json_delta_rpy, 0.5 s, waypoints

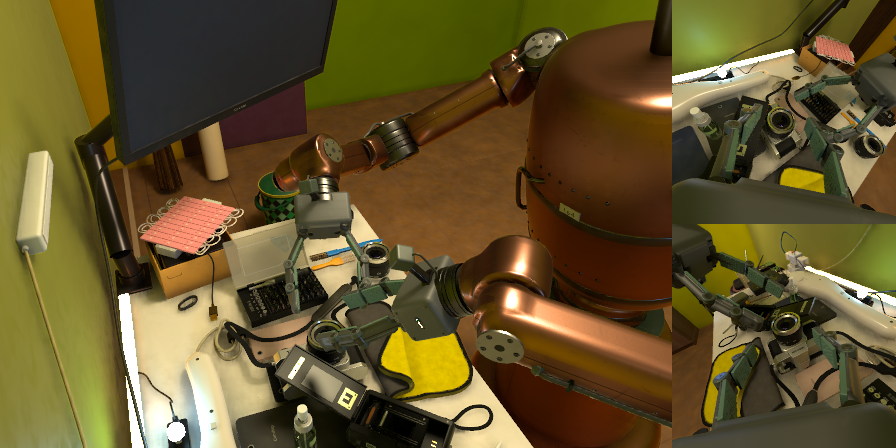R 703 106 857, 19 86 -47, 97 -23 -2, 96. L 704 184 895, 59 -53 -61, -67 -74 0, 76. Camera 860 684 1466, -22 -76 -61, -96 29 -2

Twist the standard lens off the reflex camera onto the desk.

{"right": {"position": {"x": -0.4, "y": 0.4, "z": -0.3}, "rotation": {"roll": 0.1, "pitch": 0.0, "yaw": -0.1}}, "left": {"position": {"x": 16.9, "y": -15.1, "z": -33.7}, "rotation": {"roll": 0.0, "pitch": 0.0, "yaw": -0.5}, "grip": 0.48}}
